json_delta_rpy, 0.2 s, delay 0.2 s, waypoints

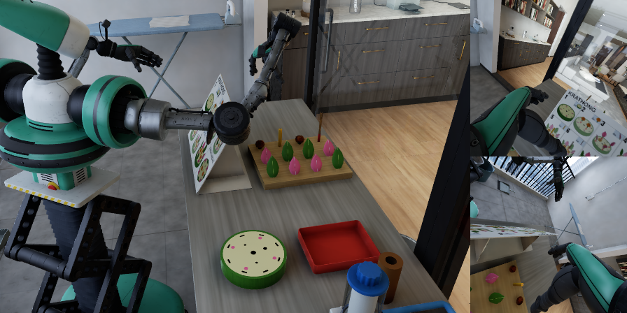R 462 -478 361, 29 -10 -95, 34 94 1, 96, tips 15 -12 123, 24 105 124, 6 106 125, -10 40 67, -22 39 59. L 502 8 325, -12 -85 -51, -99 13 2, 96, tips 15 12 123, 21 -106 124, 4 -106 125, -13 -107 122, -28 -104 102. Base. Camera -742 -900 867, 77 35 -54, 40 -92 -3

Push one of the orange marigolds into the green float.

{"right": {"position": {"x": 0.2, "y": 1.0, "z": 1.1}, "rotation": {"roll": -0.2, "pitch": 0.0, "yaw": -0.1}, "thumb": {"thumb_x": -0.2, "thumb_y": 0.3, "thumb_z": 0.1}, "middle": {"middle_x": -0.7, "middle_y": 0.0, "middle_z": 0.0}, "ring": {"ring_x": -0.2, "ring_y": 0.2, "ring_z": 0.5}, "little": {"little_x": 0.5, "little_y": 0.0, "little_z": 1.3}}, "left": {"position": {"x": 0.0, "y": 0.9, "z": 0.6}}, "base": {"forward": -11.7, "left": -44.0, "turn_left": 8.2}}
